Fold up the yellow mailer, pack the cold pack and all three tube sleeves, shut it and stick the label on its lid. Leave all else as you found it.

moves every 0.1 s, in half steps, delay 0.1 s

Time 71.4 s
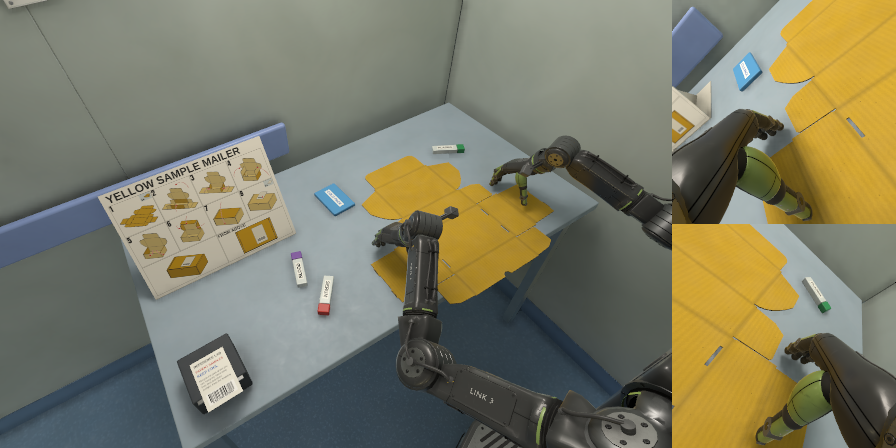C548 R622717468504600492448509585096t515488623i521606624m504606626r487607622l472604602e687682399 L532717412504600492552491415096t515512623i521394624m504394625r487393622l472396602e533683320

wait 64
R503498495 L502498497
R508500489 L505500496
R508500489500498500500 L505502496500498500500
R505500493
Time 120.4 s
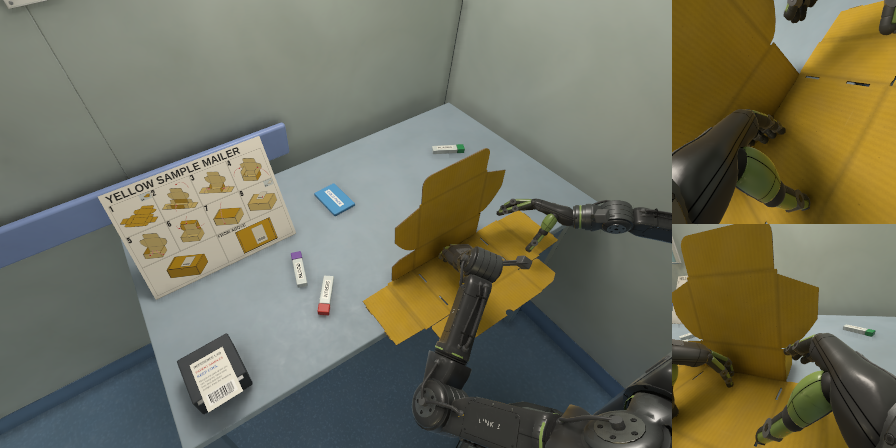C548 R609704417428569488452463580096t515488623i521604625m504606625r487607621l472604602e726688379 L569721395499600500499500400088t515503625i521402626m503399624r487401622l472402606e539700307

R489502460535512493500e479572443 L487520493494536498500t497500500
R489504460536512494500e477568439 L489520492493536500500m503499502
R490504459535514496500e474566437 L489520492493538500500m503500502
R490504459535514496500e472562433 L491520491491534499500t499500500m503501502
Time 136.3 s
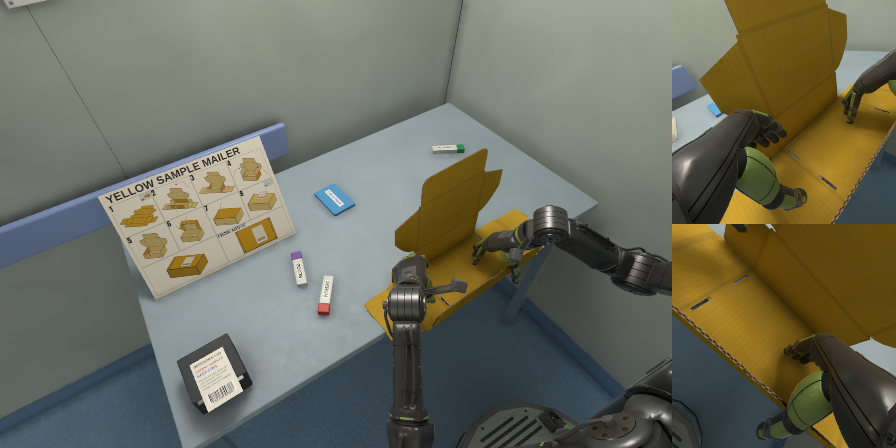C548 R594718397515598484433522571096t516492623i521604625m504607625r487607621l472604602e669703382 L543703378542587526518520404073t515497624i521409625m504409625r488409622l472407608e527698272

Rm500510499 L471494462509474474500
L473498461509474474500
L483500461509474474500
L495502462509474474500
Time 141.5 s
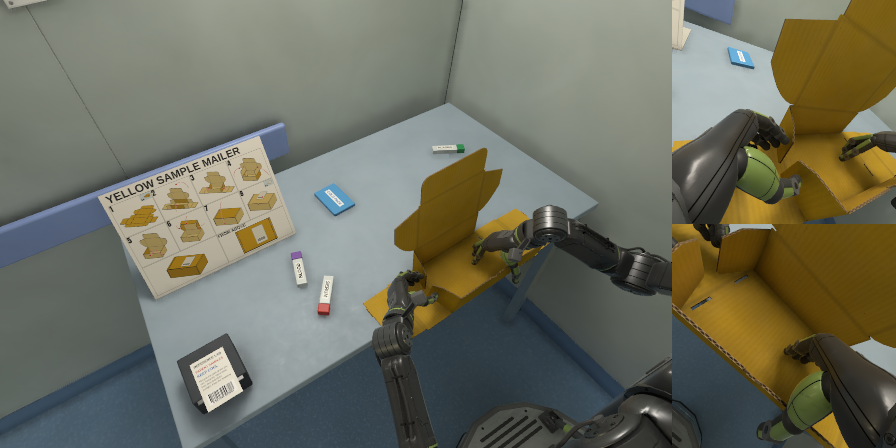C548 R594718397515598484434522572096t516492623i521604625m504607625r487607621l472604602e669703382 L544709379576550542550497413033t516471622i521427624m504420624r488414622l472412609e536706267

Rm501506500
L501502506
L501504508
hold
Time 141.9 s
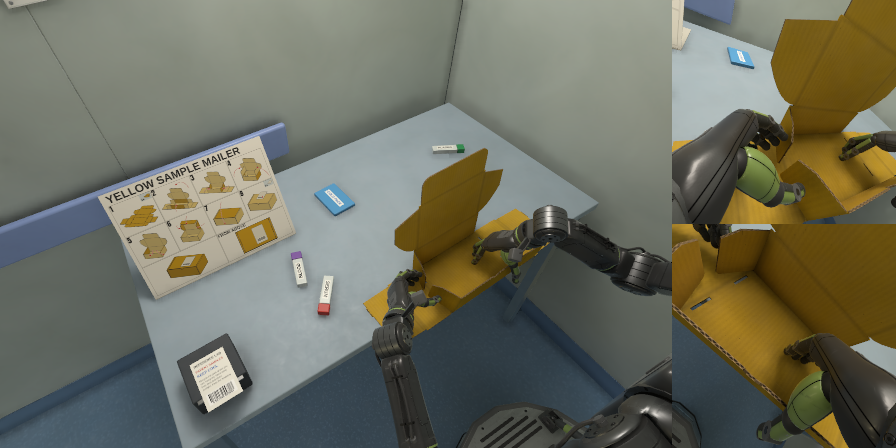C548 R594718397515598484434521572096t516491623i521604625m504606626r487607621l472604602e669703382 L545710380576550542549497413062t515492625i521415625m504414625r488414622l472412609e536706267

hold
Rt500501500
Rm501506499
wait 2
L503496512495492511500
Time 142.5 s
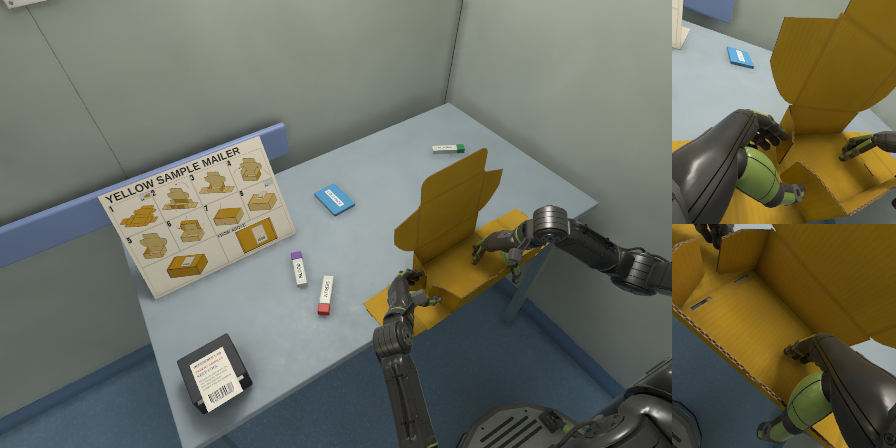C548 R594718397515598484434522572096t516492622i521604625m504607625r487607621l472604602e669703382 L545710380576550542549497413062t515492625i521415625m504414625r488414622l472412609e536706267

L511492523490484520500t500503500i500497500m500498500r500498500l500497500
L532494535493488517500
L551504542t500506500i500493500m500494500r500494500l500496499
L548508536t500513499i500487500m500489500r500489500l500492496
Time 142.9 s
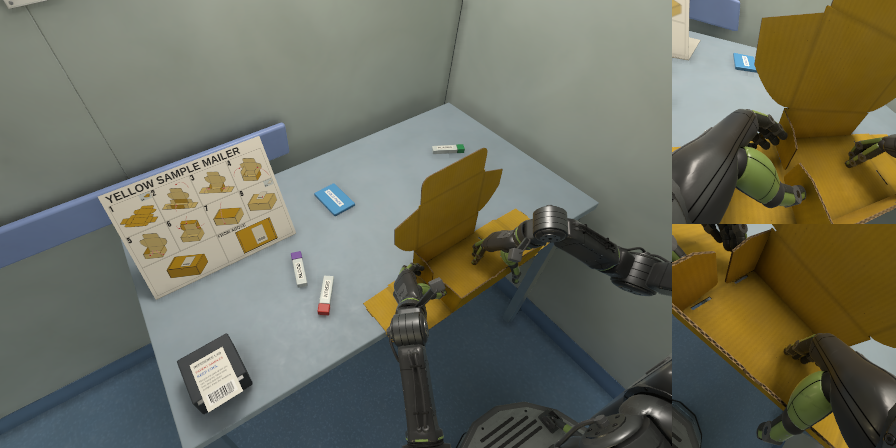C548 R594718397515598484434522572096t516492622i521604625m504607625r487607621l472604602e669703382 L550709386567559545556499417069t515495625i521411625m504411625r488411622l472409609e537707273

L533506523500500500500t501514499i500486499m500490500r500490500
Rt499500500 L523504516t501512499i501489499
L521502515i501493499
L520502517i501497499
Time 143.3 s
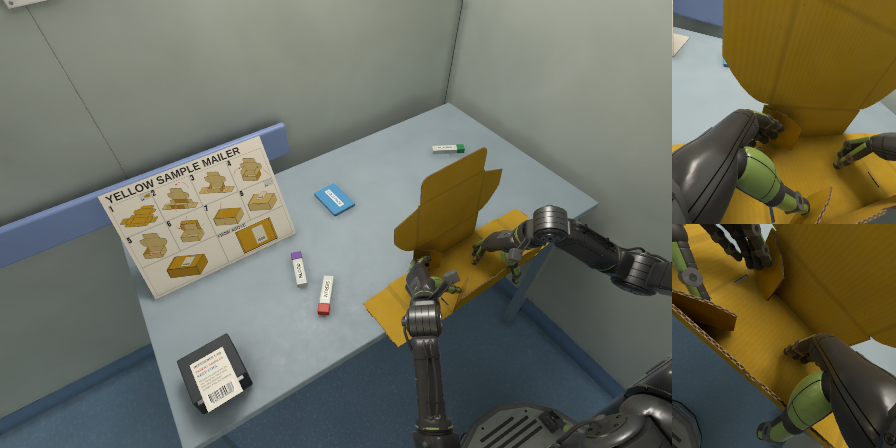C548 R594718397515598484434522572096t515491622i521604625m504607625r487607621l472604602e669703382 L556710389567559545556499417095t514509624i521396625m504402625r488401622l473405607e540710276

Rm501505501 L518502516
L513502512t501500500i500499500m500498500r500498500l499495498
L510502510t501501500m500495500r500495500l499493497
Rm501505500 L507502510t500502499i500499500m500493500r500493500l500493496
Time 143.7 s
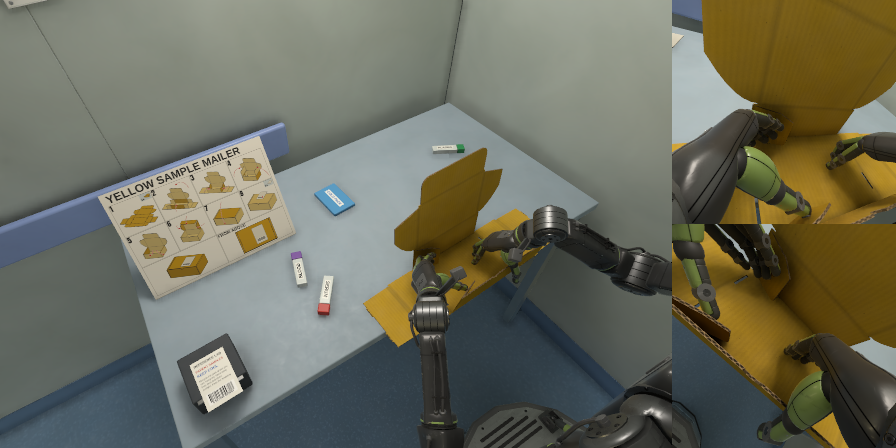C548 R594718397515598484434521572096t515491622i521604625m504607626r487607621l472604602e669703382 L560710391567559545556499417096t515509624i521395625m504399625r487399622l472401605e542711279

L506502509t500503499i500499500l500495497
L506502509m500497500
L507502507t501502500i500499500r500499500
L507502507
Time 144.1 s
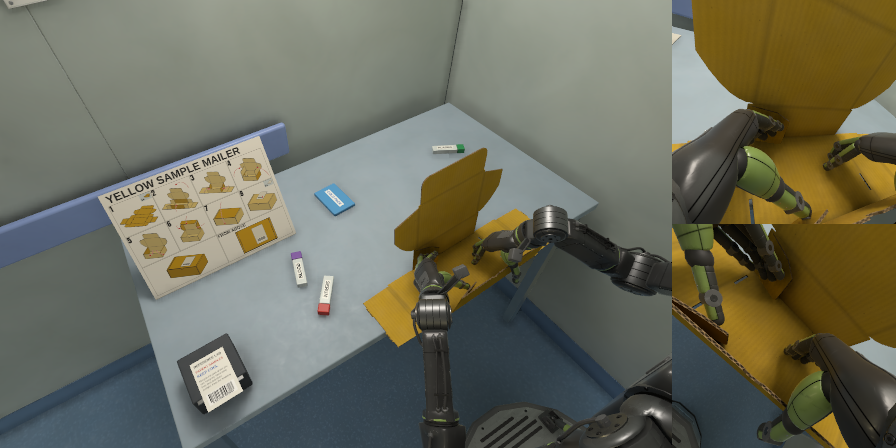C548 R594718397515598484434521572096t515491622i521604625m504607625r487607621l472604602e669703382 L561710392567559545556499417096t515511623i521395624m504394625r487393622l473399604e543711280

Rt500501500 L506502509t501502499
L504500508m500498500
Lt500491501i500508501m500505500r500506500l500506503
L496500502t500483502i500516501m500511500r500512500l500511505
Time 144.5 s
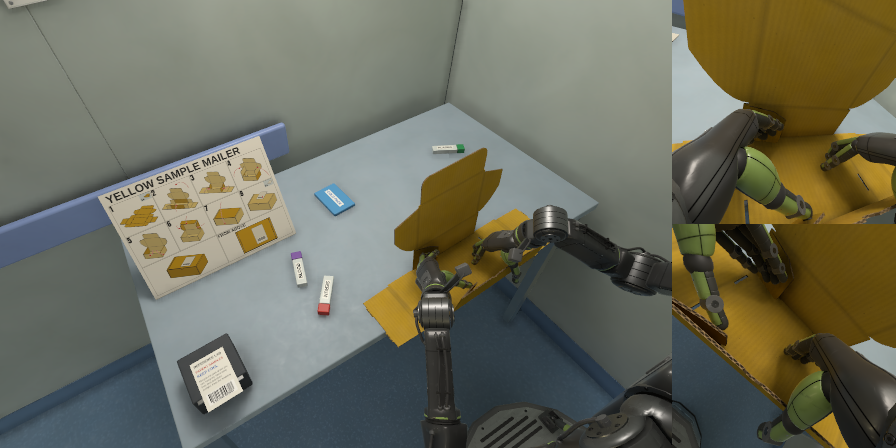C548 R594718397515598484434521572096t515492622i521604625m504607625r487607621l472604602e669703382 L562710393567559545556499417096t515510623i521397625m504395625r487395622l473400605e544711281

L491500499i500514501m500511500r500512500
L488500496t500494500i500504500m500512500r500511500
Rm501504500 L490498497t500497500i500503500m500505500r500505500
L490498497t499500500i500499500m500499500r500504500
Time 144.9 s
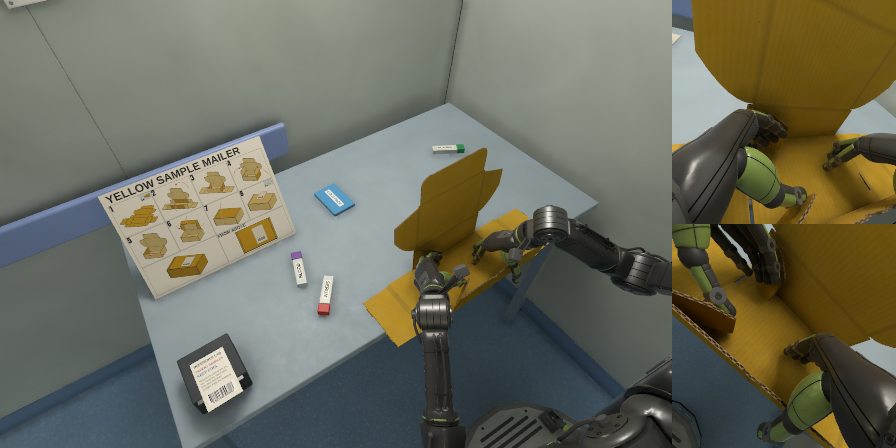C548 R594718397515598484434521572096t515492622i521604625m504607625r487607621l472604602e669703382 L560710392567559545556499417070t515495624i521410626m504410625r488409622l473410609e542711279

Rt500500501 L488498496t500483499i500508500m500503499
L478496489t502469496i500516500m500508499
L469494485t502469494i500518499m500510499
L464492484t501489498i500507499
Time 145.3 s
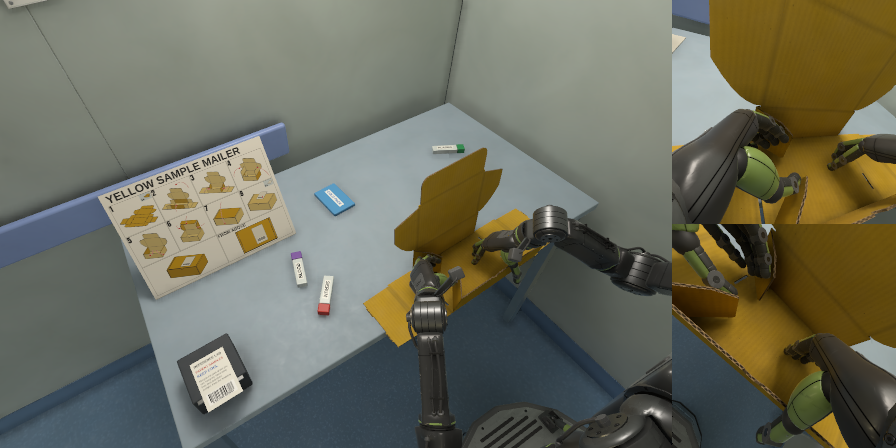C548 R594718397515598484434522572096t515488622i521604625m504607625r487607621l472604602e669703382 L556709389567559545556499417031t516467621i521426625m504417625r488411622l473410609e540709277

L461488482t499509502i500496500m500500501
L451476472t499518504i500491501m500497501
L444466465t499517503i500491501m500496501
L462476478500500500500t499513501i500497500m500502500r500507500l500504500
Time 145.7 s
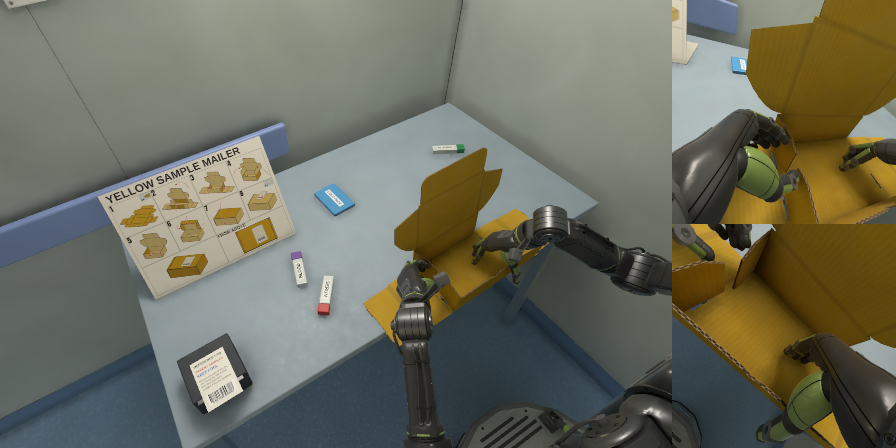C548 R594718397515598484434522572096t515490623i521604625m504607625r487607621l472604602e669703382 L546703383567559545556499417048t515480624i521419626m504416625r488411622l473410609e534704271

L486492495t500514500i500493499m500496500r500501500l500499500
Lr500498500
Li500495500
hold
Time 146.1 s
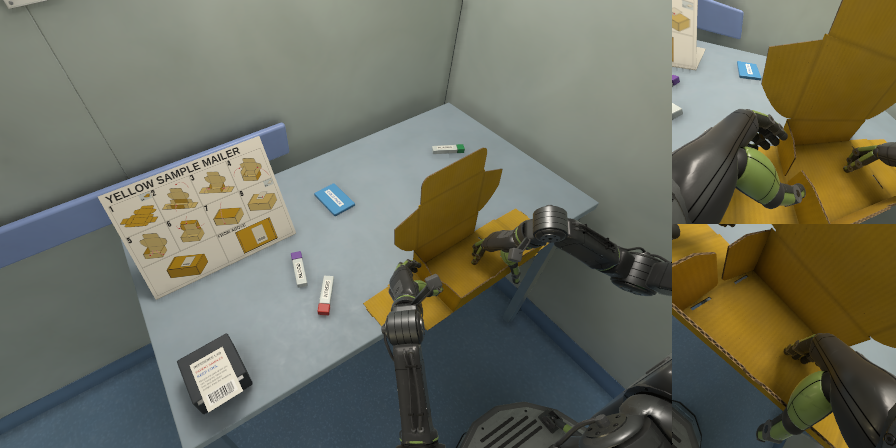C548 R594718397515598484434522572096t515490623i521604625m504607625r487607621l472604602e669703382 L544702382567559545556500417066t515494624i521412625m504412625r488411622l473411609e533704270

Lt500501500
hold
hold
L500500503
hold
L499502502500500500500
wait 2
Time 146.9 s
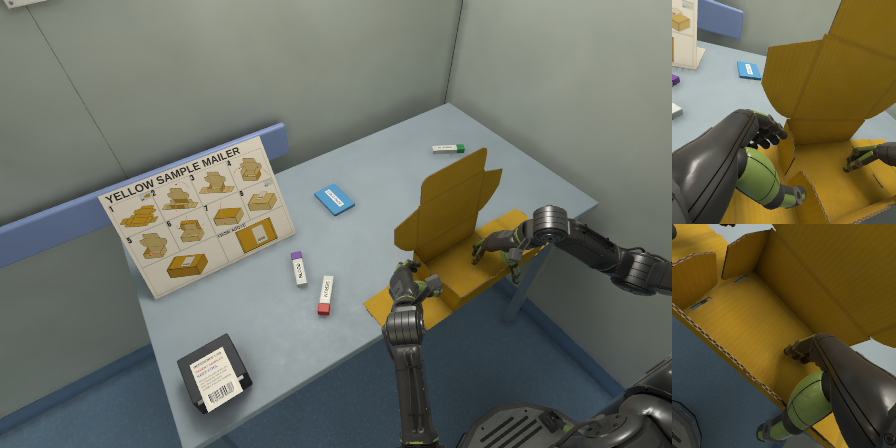C548 R594718397515598484434522572096t515491623i521604625m504607625r487607621l472604602e669703382 L544702381567559545556500417067t515494624i521412625m504412625r488411622l473411609e533704269

Rm501504501
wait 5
Rm500504500
hold
hold
hold
hold
Rt501501500
hold
hold
Rt500501500
Rm501504501
Rt500502501
hold
R504532501m501504500
Rt500503501
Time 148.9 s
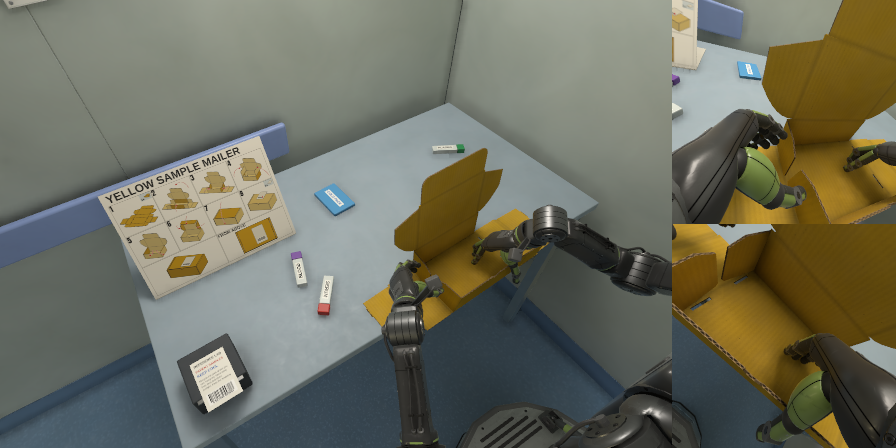C548 R594718397514598484433521572096t516489623i521604625m504606625r487607621l472604602e669703382 L544702381567559545556500417067t515494624i521412625m504412625r488411622l473411609e533704269

Rt500503500
Rm501504500
Rt500502500
hold
hold
hold
hold
hold
hold
Rt499501500m501503501
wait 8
L497508483509504511500
L492516463520510524500
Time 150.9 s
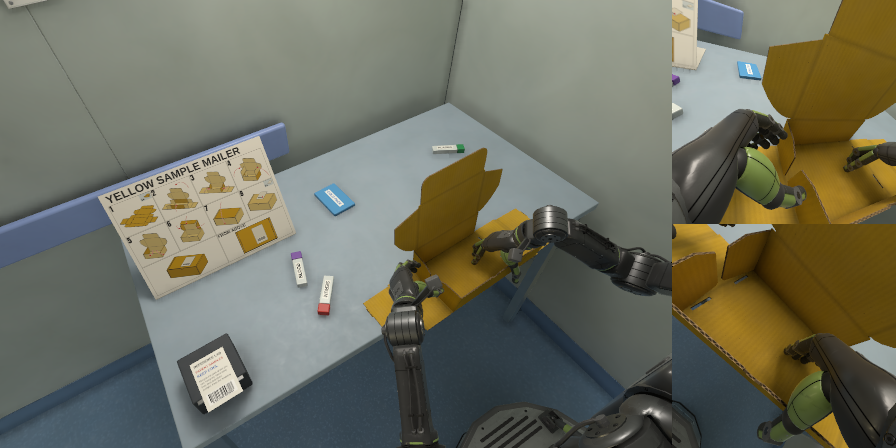C548 R594718398515598484434521572096t515492622i521604625m504606625r487607621l472604602e669703382 L544703380566560546555504417067t515494624i521412625m504412625r488411622l473411609e533704267

L490520451524512529500
Rt500500501 L489520453525510527500
L491520454523510526500
L491520454522512528500
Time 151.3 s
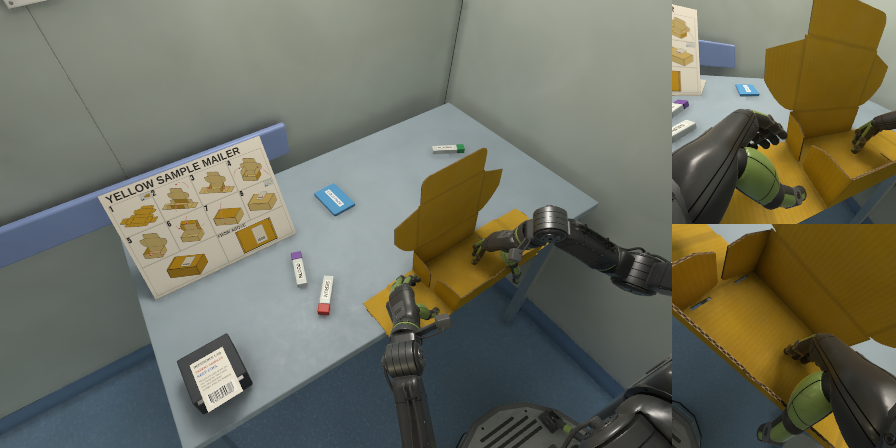C548 R594718397515598484434521572096t515488622i521604625m504607625r487607621l472604602e669703382 L542707369556564552545530416067t515494624i521412625m504412625r488411622l473411609e536701251

Rt501504501 L491522454524512529500
L491522454524510529500
L491522454524510529500
Rt500501500 L493522455522512528500
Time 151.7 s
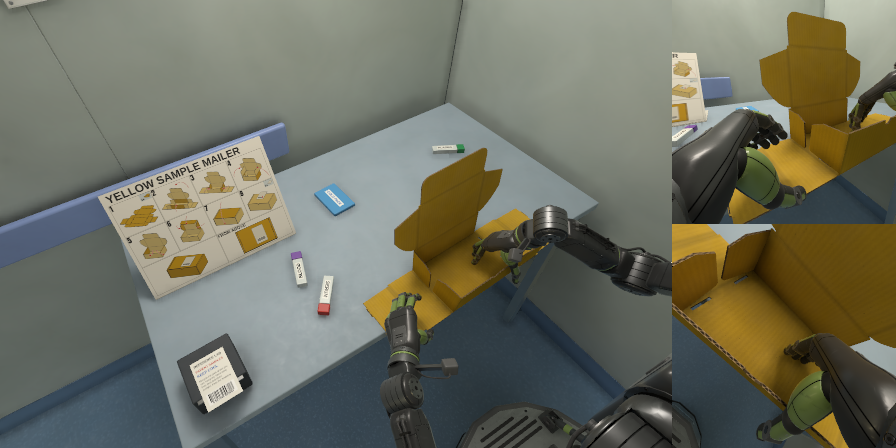C548 R594718397515598484434521572096t516491623i521604625m504607625r487607621l472604602e669703382 L539711358547565560529552420067t515494624i521412625m504412625r488411622l473411609e542701239

L492522453522512528500
L491522454524512529500
L491522454524512529500
L493522455524512529500
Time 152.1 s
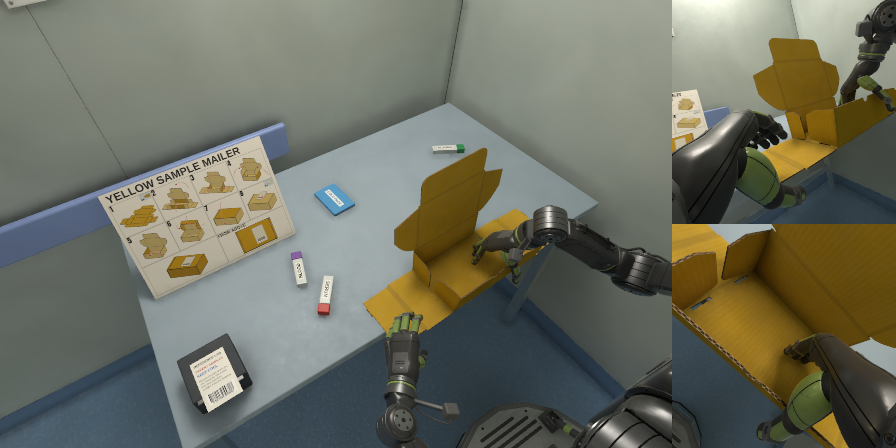C548 R594718397515598484434521572096t516491623i521604625m504607625r487607621l472604602e669703382 L537716348539563567510570429067t515494624i521412625m504412625r488411622l473411609e557708236

L493522455524512529500
L491524454522514528500
L491524454522514528500
L491526457523512526500
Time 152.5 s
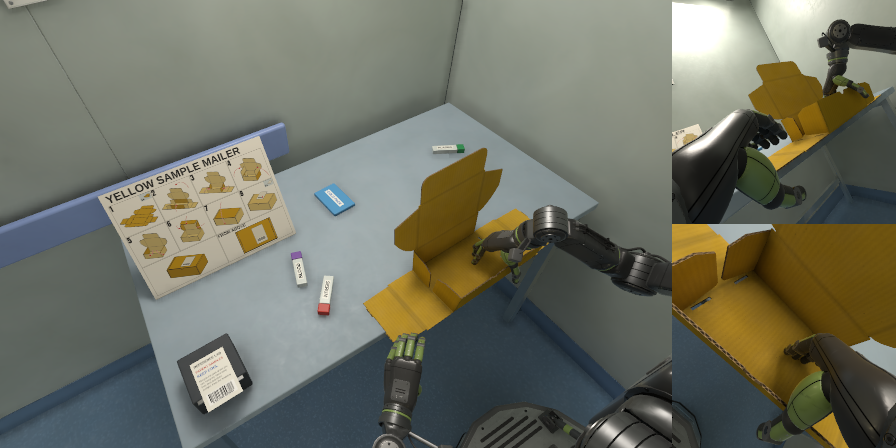C548 R594718397515598484434521572096t516491623i521604625m504607625r487607621l472604602e669703382 L535720337532558575488581443067t515494624i521412625m504412625r488411622l473411609e566712236

L495544477524506515500
L497562498526504499500
L500572510526502491500
L498572513524502490500
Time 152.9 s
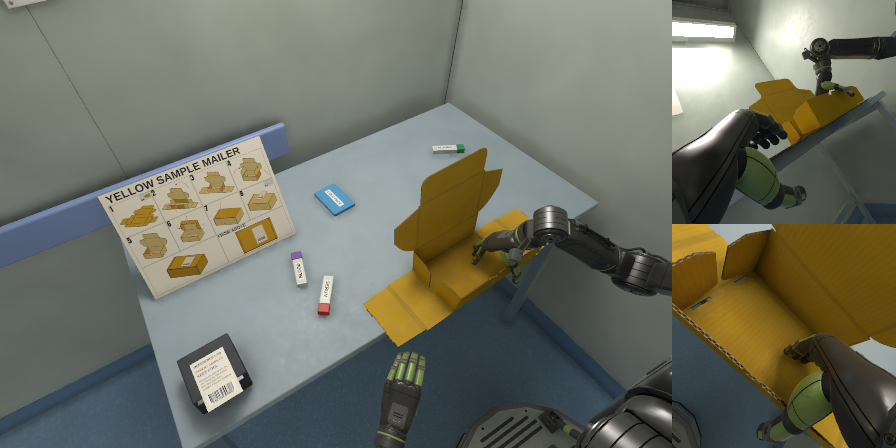C548 R594718397515598484434521572096t516491623i521604625m504607625r487607621l472604602e669703382 L534732334532543584484590460067t515494624i521412625m504412625r488411622l473411609e570717245

L493558524519500491500
Rm501502501 L484542540515500493500
L474522557
L467498567e458498551
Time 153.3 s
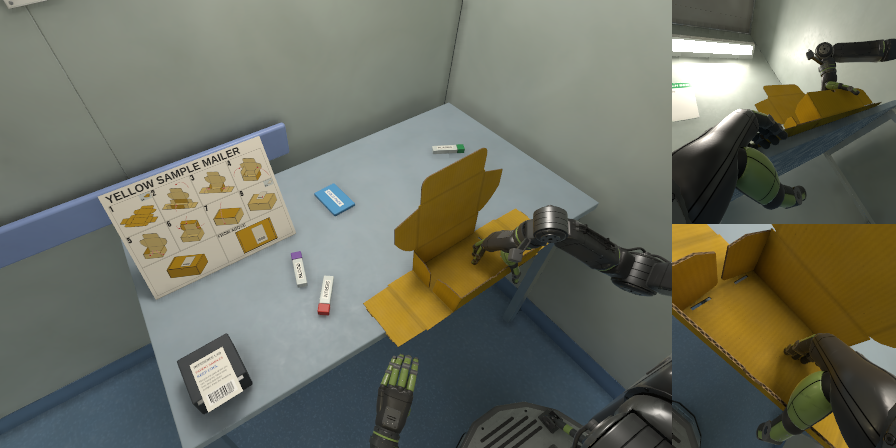C548 R594718397515598484434521572096t516491623i521604625m504606625r487607621l472604602e669703382 L531740342534530589489595472067t515494624i521412625m504412625r488411622l473411609e566720259

Rt499501500 L478458548e479496512
L495422521e503498475
L511406508494500501500e514496456
L519406511490500503500
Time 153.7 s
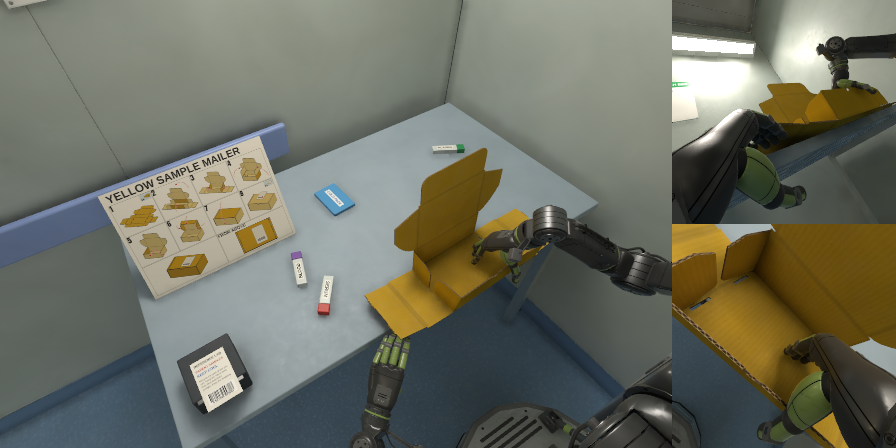C548 R594718397515598484434521572096t515492622i521604625m504606625r487607621l472604602e669703382 L529727348535533588488595469067t515494624i521412625m504412625r488411622l473411609e564719257

L528410520485506507500
L536418526481512509500
L541430532481518509500
Rm500503500 L543440536484522508500m500498500
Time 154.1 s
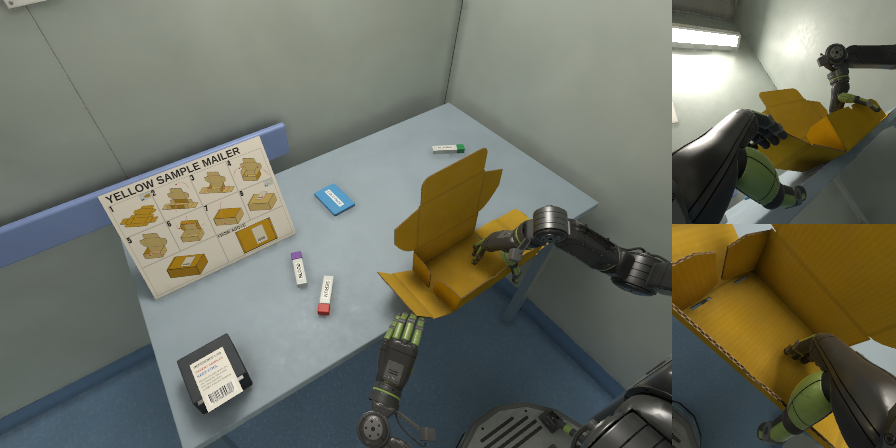C548 R594718397515598484434521572096t515492622i521604625m504607625r487607621l472604602e669703382 L537710352539545580480589459067t515494624i521413626m504412625r488411622l473411609e559716251

L544448541484526508500m500499500
Rt500500501 L547454544487528508500i500498500e436476528
L558462549490526507500
Rm501502501 L557470548491522506500
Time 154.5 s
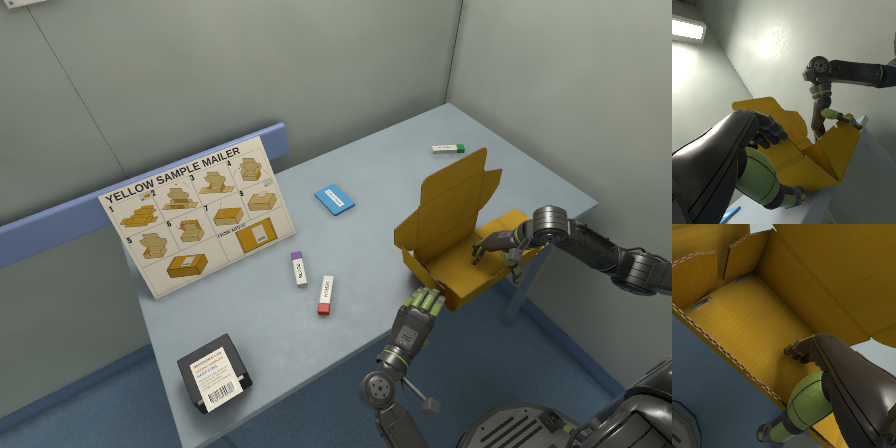C548 R594718397515598484434522572096t515488622i521604625m504607625r487607621l472604602e669703382 L548700360550555566466583456067t515494624i521413626m504411625r488411622l473411609e547711257

Rt501504501 L511492515495514504500i501498500
L459514478496506502500
L433530460496502502500i500498500
Rt500502500 L432538461498502503500
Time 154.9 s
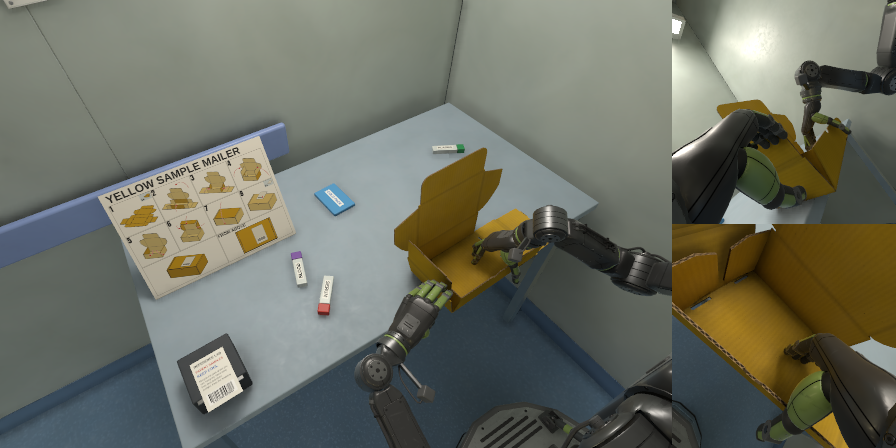C548 R594718397515598484434522572096t516491623i521604625m504607625r487607621l472604602e669703382 L544702357553559561461581455068t515494624i521411626m504411625r488411622l473411609e542709258

Rt500501500 L435544464498502503500
L439548469495504504500i500501500
L441548490495502504500
L444542517495500504500
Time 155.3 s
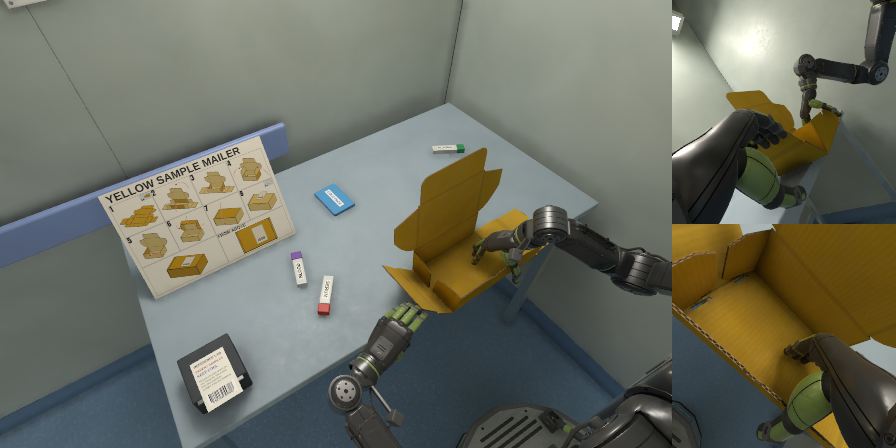C548 R594718397515598484434522572096t516491623i521604625m504607625r487607621l472604602e669703382 L530711351553561558459579455068t515494624i521411626m504411625r488411622l473411609e539707259

L447524551495500504500
Rm501502501 L454502578495502504500
L493470579499508502500e469478571
Rm501502501 L534444566500516500500
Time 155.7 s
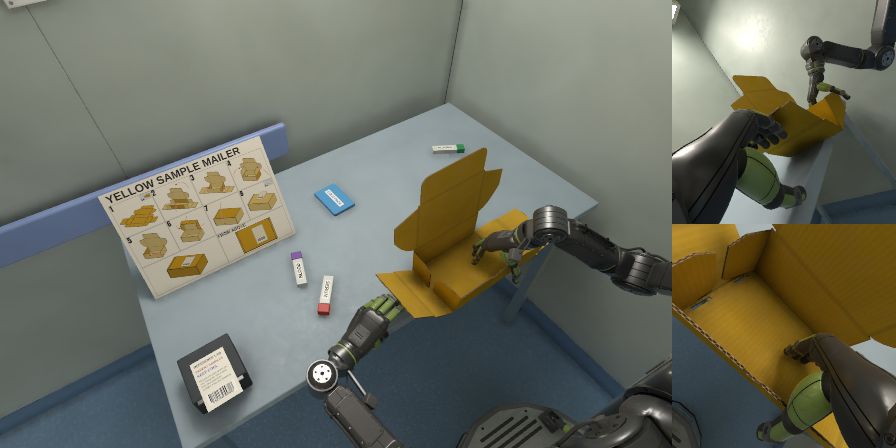C548 R594718398515598484434521572096t516491623i521604625m504606625r487607621l472604602e669703382 L523712363554563556456577454069t518496624i521411626m504411625r488411622l473411609e533703274

Rm501502501 L559436559503520500500t496499500
L570442557504520498500
L577456560502518497500
L576468559501514498500
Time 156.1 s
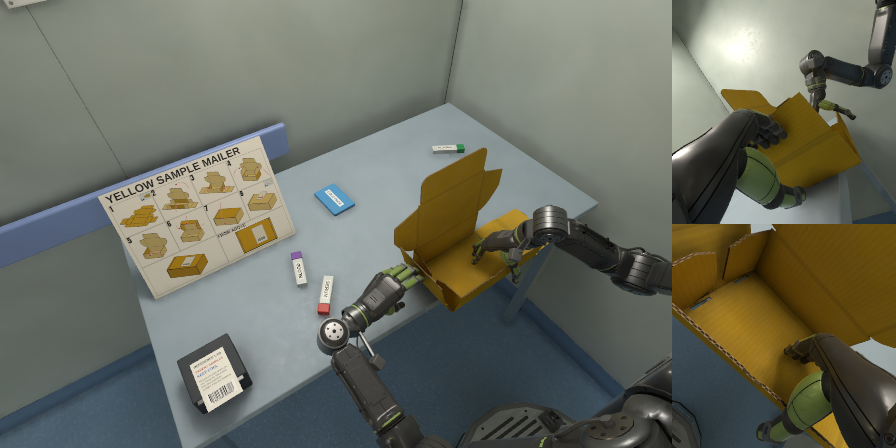C548 R594718398515598484434521572096t516491623i521604625m504606625r487607621l472604602e669703382 L537700375562562548451579462068t515495624i521412626m504412625r488411622l473411609e533702285

Rm501502501 L548484539500508500500
Rm500503501
Rm500503501 L500500503
Rt499501500m500503501
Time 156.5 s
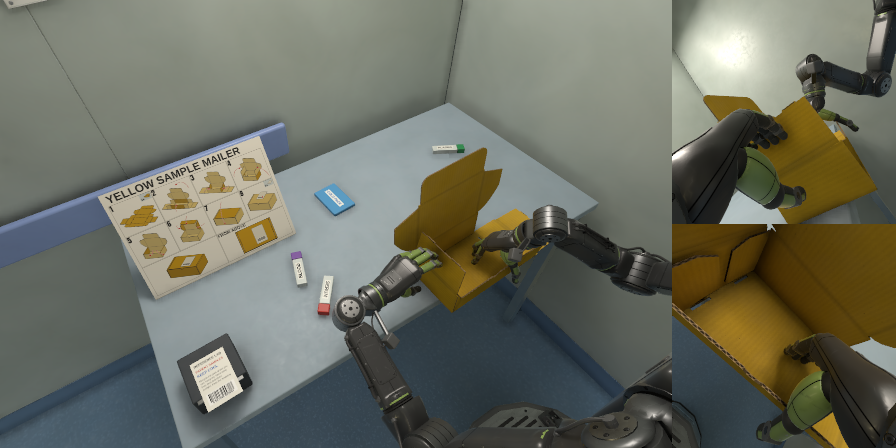C548 R593718398515598484434521572096t516491623i521604625m504606625r487607621l472604602e669703382 L543698380564562546450579464068t515495624i521413626m504411625r488411622l473411609e534702290

Rm501503501
hold
Li500498499
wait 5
Li500499501
hold
hold
hold
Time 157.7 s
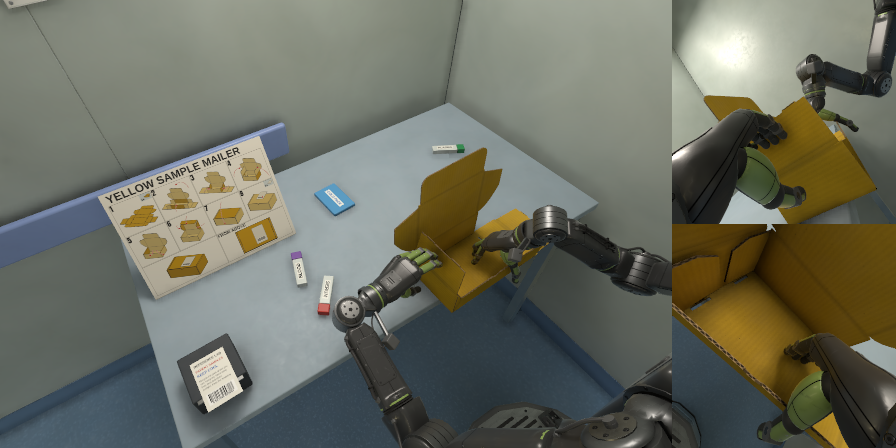C548 R594718398514598485434521572096t515492622i521604625m504606626r487607621l472604602e669703382 L543698380564562546450579464068t515495624i521412626m504411625r488411622l473411609e534703289

hold
Rm501504501
hold
Rt500501500
hold
Li500499499
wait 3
Rt501500500
hold
hold
Li500500501
hold
Rt499500500m500505500
hold
hold
L506504512495504507500
L514508518491508513500
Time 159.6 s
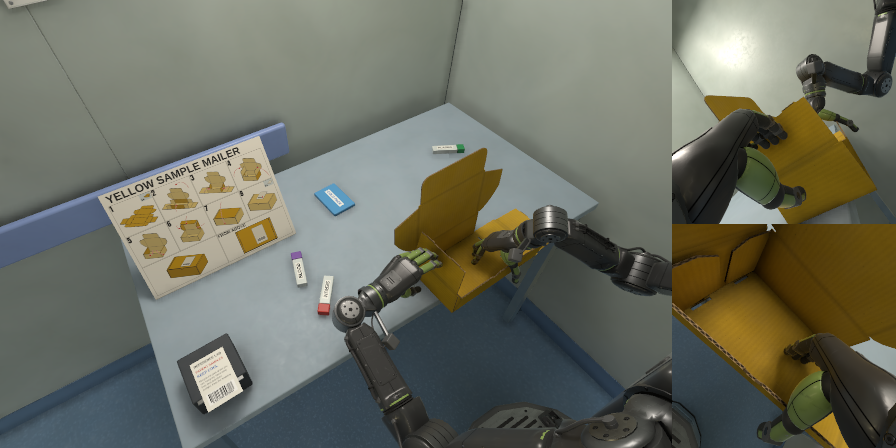C548 R594718397514598484433521572096t516492622i521604625m504607625r487607621l472604602e669703382 L544698380563563545448578464068t515495624i521412626m504411625r488411622l473411609e534702290

L516510519486506520500
L516512516484502523500
Rm501504500 L512512511485500521500i500500499
L509514509485500521500
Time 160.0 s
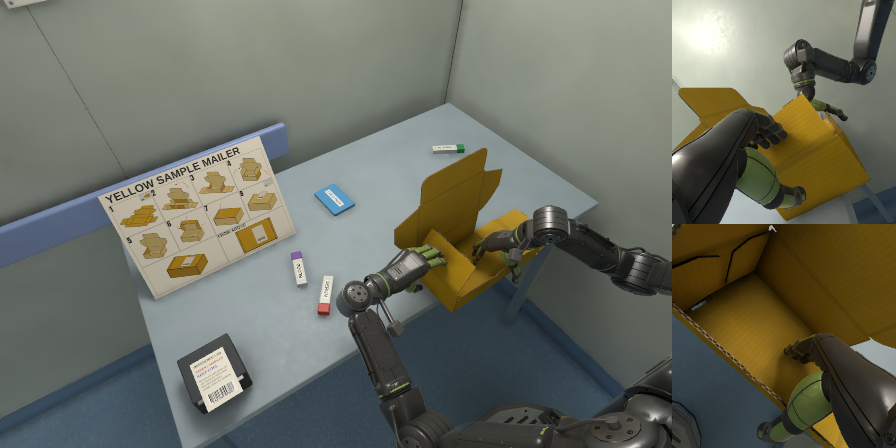C548 R594718397514598484433521572096t516492622i521604625m504607625r487607621l472604602e669703382 L546700382554576536437565458069t515495624i521410625m504411625r488411622l473411609e531699293

L507512507485498521500i501502500
L509510509484498523500t500498500i500502500r500502500l499500500
L512508511483500524500t501493500i500504500m500503500
L515504513484500526500t501484499i499508500m500506500r500504500l500502500
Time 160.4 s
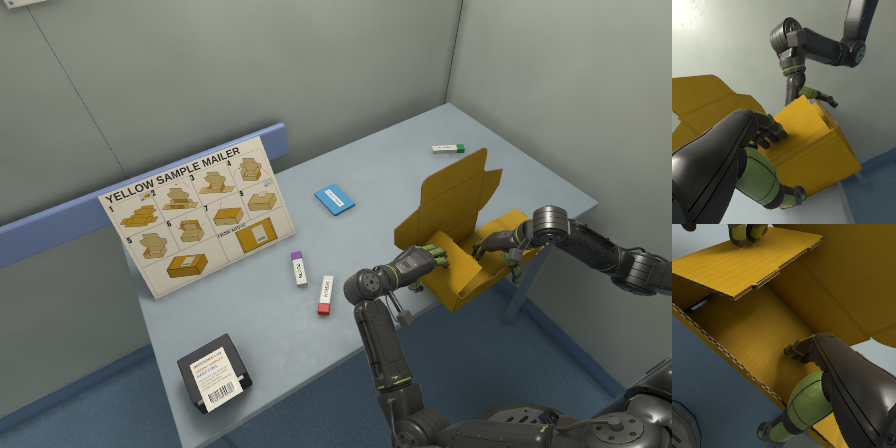C548 R594718397515598484434522572096t516492622i521604625m504607625r487607621l472604602e669703382 L548702383541587528428549452066t515492624i521414625m504410625r488412622l473412610e528695294

L517506514481500526500t502471496i499516499m500511499
L517508514480500528500t502468493i500519498m500513499r500505500l500503499
L517512514479500529500t499510501i500500501m500504500
L515518513479500529500t498519504i501499501m500501501r500505500l500505499
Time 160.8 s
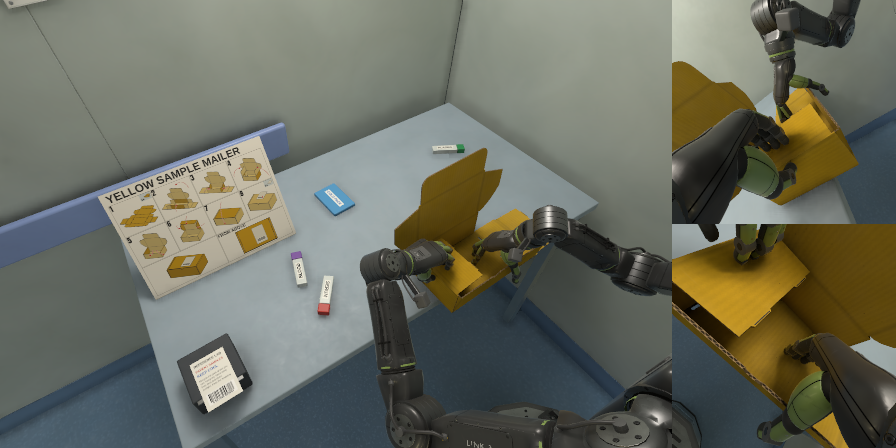C548 R594718397515598484434522572096t516492622i521604625m504607625r487607621l472604602e669703382 L551703385523596516420528446028t516466621i521425625m504422624r488418622l473417610e526690300

L513522512482500529500l499502499
L513526512485500528500t500503500i500502500m500504501r500504500l499503500
L517536514491500530500t500499500i500503500r500503500
L520544517500498532500i500501500m500500501r500506500l500505500
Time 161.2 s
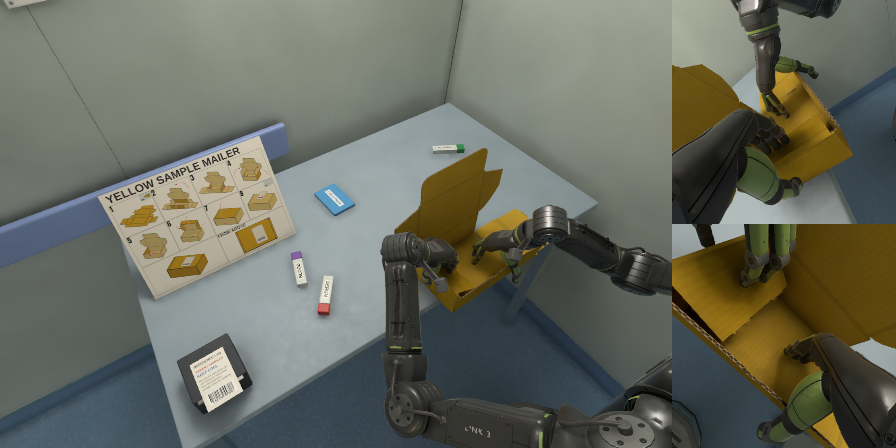C548 R594718398515598484434522572096t516492622i521604625m504607625r487607621l472604602e669703382 L553708387502600506417505445045t515483624i521423626m504423625r488422622l472421609e527687305

L513540512511498530500t501492499i500504499m501500500
L504532501519498526500m500500499e494512471
L499524494524498522500t500493499i500504499m500502499r500502500l500502500
L497520493526500519500t500493499i500504500m500502500r500502500l500502500
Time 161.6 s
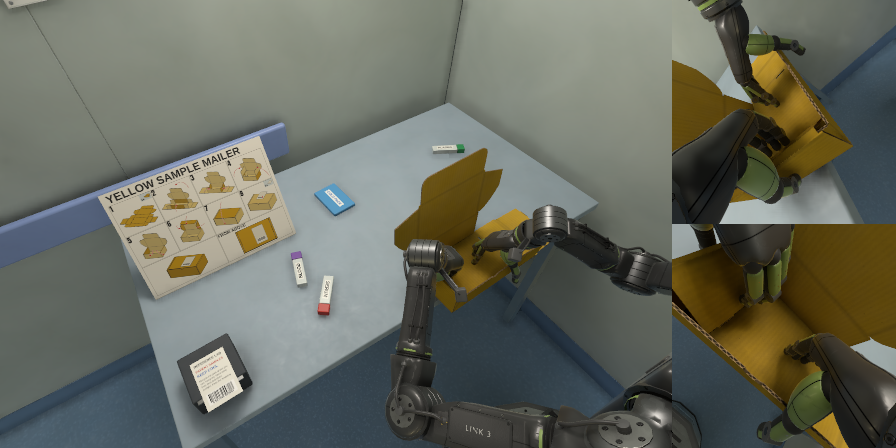C548 R594718398515598484434522572096t516492622i521604625m504606625r487607621l472604602e669703382 L554715388482597517418495443039t515478624i521426625m504423625r488427622l472425609e526690300

Rm501504501 L497514493526502516500t500493499i500504500m500502500
L496508495525502513500t501493499i500505500m500503500r500502500l500502500
L495504497519502504500t501492499i500506500m500503500r500502500l500502500
L493502500514504498500t501492498i500506499m500503499r500502500l500502500
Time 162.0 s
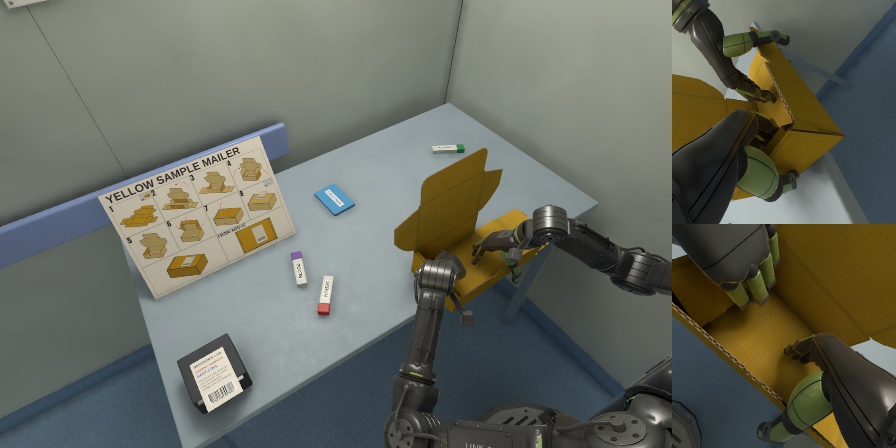C548 R594718398515598484434521572096t516492622i521604625m504606625r487607621l472604602e669703382 L553716387474590534418498443030t515472623i521429625m504427625r488430622l472428609e526693291

L492502501509506494500t501491498i499507498m500504499r500503500l500503500
L493500500509506494500t501491498i499508498l500503500
L493500500509504494500t501491498m500503500
L493500500509504494500t500491498i500507499m500503500r500502500l500502500
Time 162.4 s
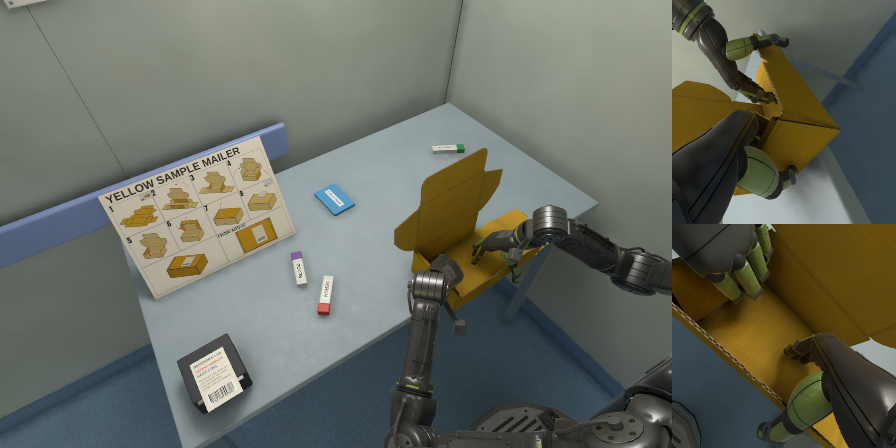C548 R594718398515598484434521572096t516492622i521604625m504606625r487607621l472604602e669703382 L552716386479589542416505447019t516467622i521434624m504431624r488433622l472431609e525694287

Lt500491498i500506499m500503500r500502500l500502500
L498496503t500490498i500507499m500503500r500503500l500502500
Rm500504500 Lt500490497i500508498m500504499r500503500l500503500
L501494506t500488496i500508498m500504499r500503500l500503500
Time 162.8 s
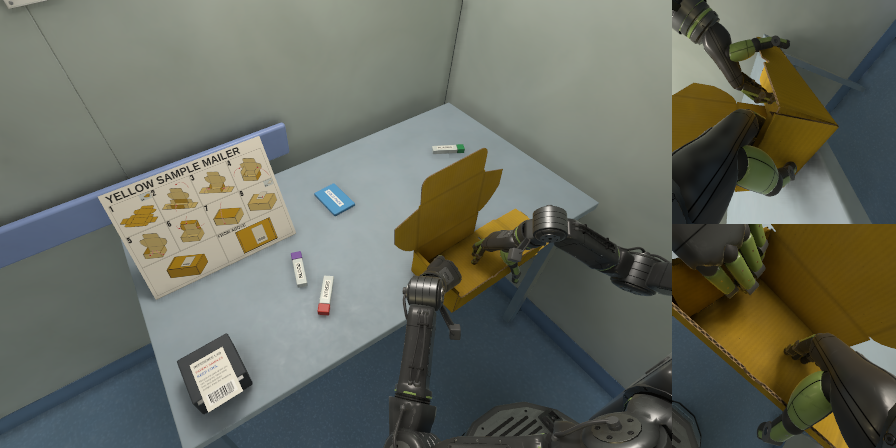C548 R593718398515598484434521572096t516492622i521604625m504606625r487607621l472604602e669703382 L551716386481588544415507448011t516463622i521439624m504435624r488436622l472433609e525694285

L502492504t500486495i500508498m500504499r500503500l500503500
Lt500485495m500503500l500502500
Rm501504501 L504490505t500484494i499507498m500503500r500502500l500502500
L504490505t499483493i499509497m500503500r500502500l500503500
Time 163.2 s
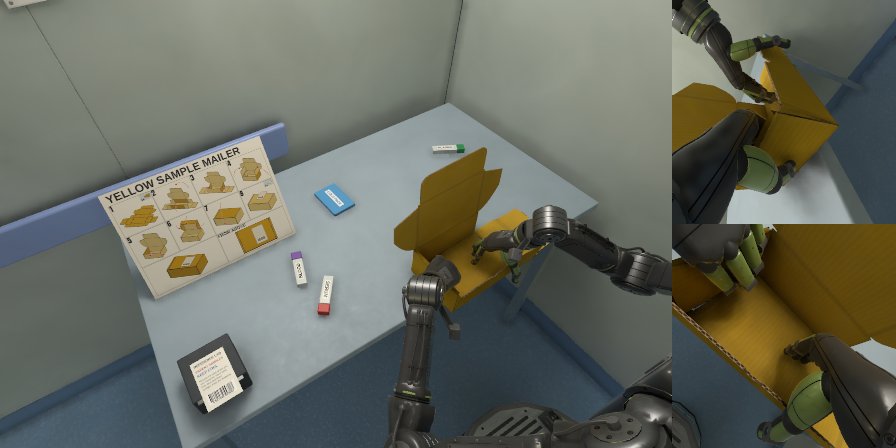C548 R593718398515598484434521572096t516492622i521604625m504606625r487607621l472604602e669703382 L550716386481588543415507447006t517461622i521441624m504439623r488439622l472437609e525694285

L504490505t500482492i499510496m500503499r500503500
L505488503t500480492i500512496m500504499l500502500
Lt500479491m500504499r500505498l500502500
Lt500477490i500513496m500504499r500505498
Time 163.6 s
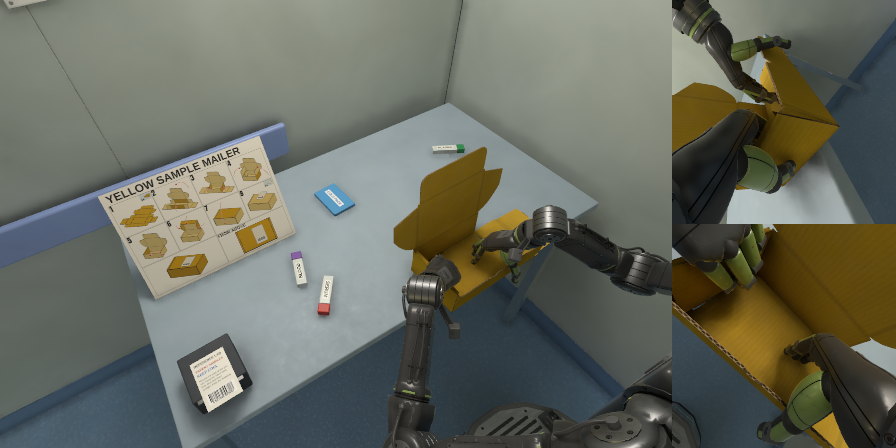C548 R593718398514598485434521572096t516492622i521604625m504606625r487607621l472604602e669703382 L551715386481588543415507448004t516461623i521442624m504441623r487441622l472440609e524693285

Lt501475488i499514494m500506498l501502500
Rm502505500 L504490505t501473488i498515494
Lt501472487i498515494m501506498l501502499
Lt501471486i499516494
Lt501470485i500516493m501507497r501505498
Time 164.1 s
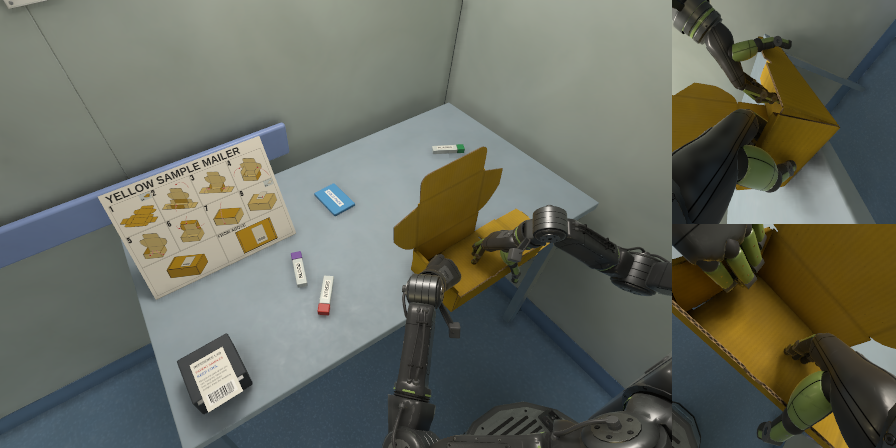C548 R593718398514598485434521572096t516492622i521604625m504606625r487607621l472604602e669703382 L551715386481588543415507448004t516461623i520443625m504442624r487441622l472440609e524693286

Lt501469484i500517493m500507497l500501500
Rm502505501 L505494503i499517492
L505498503t500473487i498514494m500506498r500504498
L503504502t499477490i498511495m500504498r500503499
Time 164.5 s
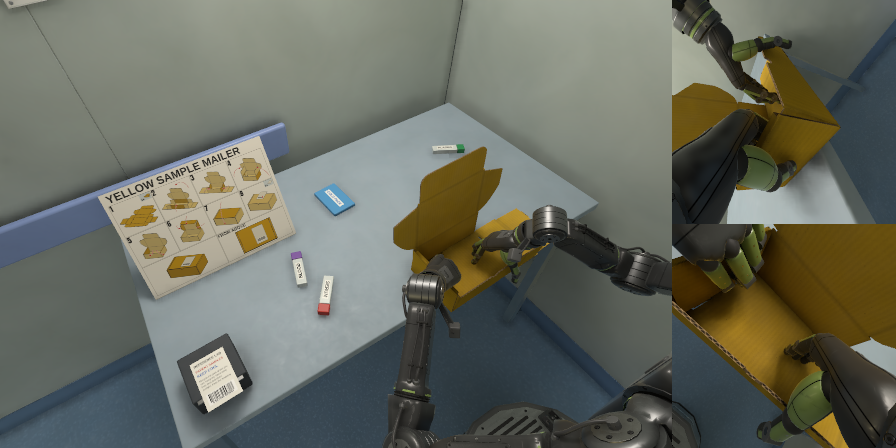C548 R593718398515598485434521572096t516492622i521604625m504606625r487607621l472604602e669703382 L551715386481588543415507448004t516461623i522443625m504442624r488442621l472440609e525693286

L503510502t499480491i499510496
L503514502t498482493i499509497m500503499
L502518504t498484494i499508497m500503499
L502522504t499485494i499507497
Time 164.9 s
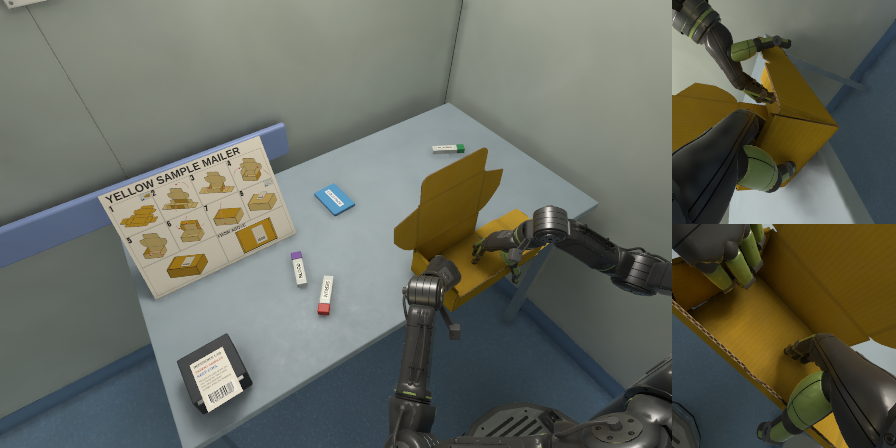C548 R594718398515598485434521572096t516492622i521604625m504607625r487607621l472604602e669703382 L551716386481587545415508448004t515462623i521443625m504442624r487442622l472440609e525694285

L502524504t499485495m500502499r501502499
Rm502504500 L502526504t500486495i500506498
Rm502503500 L502526504
R502532501 Lt503486496i500505499r500501500
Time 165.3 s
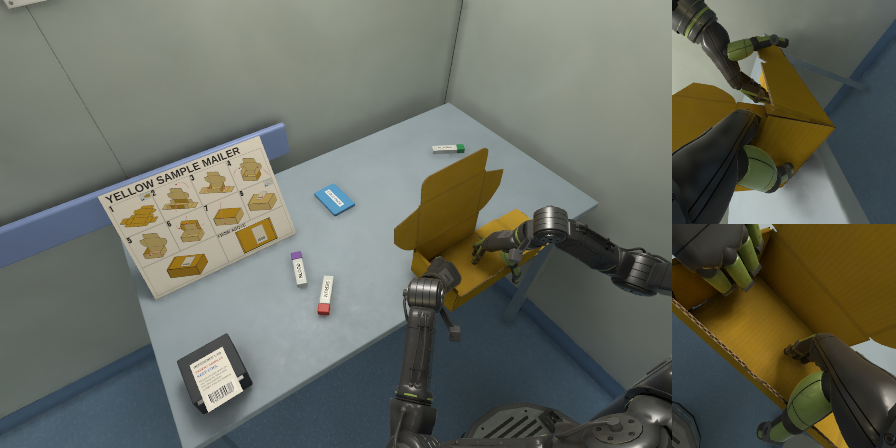C548 R594718397514598485434521572096t516492622i521604625m504607625r487607621l472604602e669703382 L551717386480587545415508448005t511462623i521443624m504442624r488442621l472441609e525694284

Lt504486496
hold
L501518506t505486496
hold
Rm502502501 L502520504
L502522504t506486495m500502499l499500500
